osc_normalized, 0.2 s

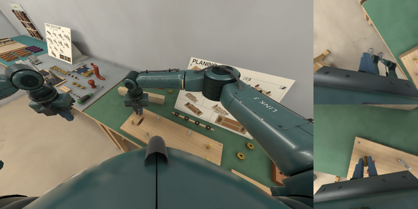R 456 96 53, 0 0 -100, 2 -100 0, 13. L 366 380 131, 0 1 -100, 18 -98 -1, 0. Base. Head 0 49. Camera 108 0 513, 66 0 -75, 0 -100 0

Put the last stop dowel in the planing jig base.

[0.000, 0.000, 0.000, 0.000, 0.000, 0.000, 0.48, 0.000, 0.000, 0.000, 0.000, 0.000, 0.000, 1.00, 0.000, 0.000, 0.000, 0.000, 0.000]
